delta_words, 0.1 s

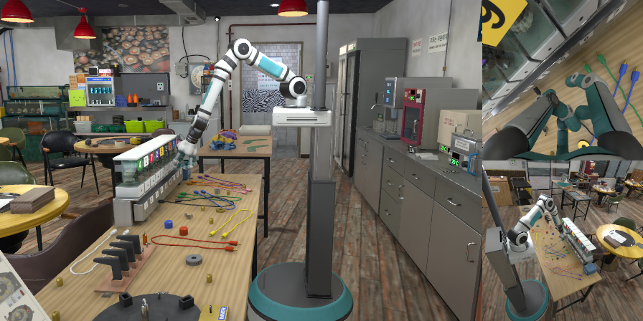R -317 418 1821, -46 88 7, 87 47 -15, 39, tips 0 27 100, 20 -6 147, 16 22 108, -16 22 108, -20 -6 146. Base. Camera 1418, 0 21 98, 100 1 0

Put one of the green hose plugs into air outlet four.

R right 14 down 7 away 49 cw 3 tipright 1 open 1t500500500i500500500r500500500l500500500 B500500500
